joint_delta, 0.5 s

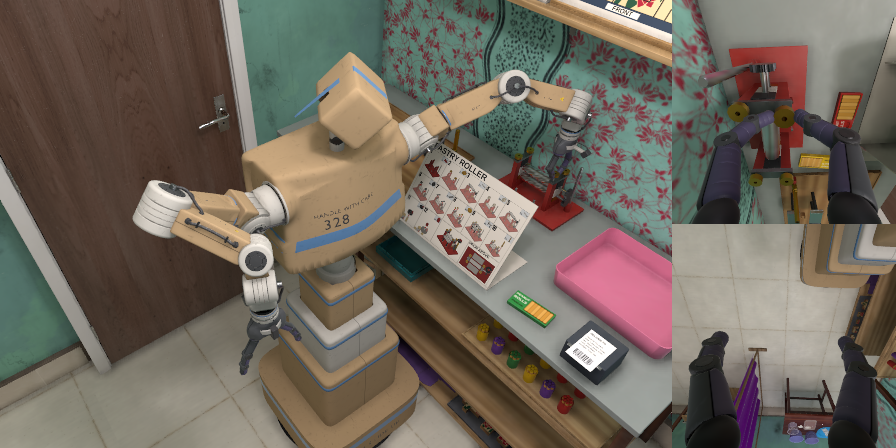R joints -13 134 16 133 -56 27 64, 274 -383 229, 0 0 -100, 0 100 0, 126, tips 0 -74 146, 0 74 147. L joints -28 117 -19 55 -58 48 161, 224 738 178, 0 0 -100, -1 -100 0, 20, tips 0 19 145, 0 -18 146. Torso joints 503. Base. Camera 961 -687 1345, -58 42 -69, 60 80 -2

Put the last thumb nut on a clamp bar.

L498490508508504478506485t500488495i500518493
